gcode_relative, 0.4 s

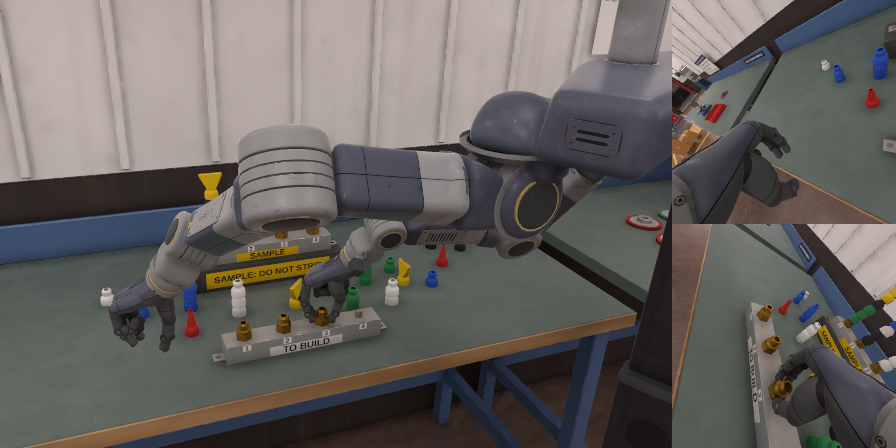R 482 114 906, 1 0 -100, 90 44 1, 21, tips 13 28 124, 24 64 125, 6 64 125, -10 40 59, -21 40 53. L 538 461 993, 0 0 -100, -94 -34 0, 38, tips 15 -20 124, 23 -74 125, 6 -73 125, -10 -40 66, -21 -39 60. Base. Camera -221 866 1555, 61 -68 -40, -74 -67 2

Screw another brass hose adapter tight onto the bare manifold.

T1 G91 G1 X-0.1 Y-1.3 Z0.4 A0.6 B-0.4 C-43.2 S3.5
T1 M100 (thumb) 3.4 6.4 -3.5
T1 M100 (index) 0.1 -3.4 -0.9
T1 M100 (middle) 0.1 -1.9 -1.1
T1 M100 (ring) 0.1 0.9 -0.5
T1 M100 (little) -0.5 1.1 -0.9
T2 G91 G1 X0.0 Y0.0 Z0.0 A0.0 B0.0 C0.0 S38.8
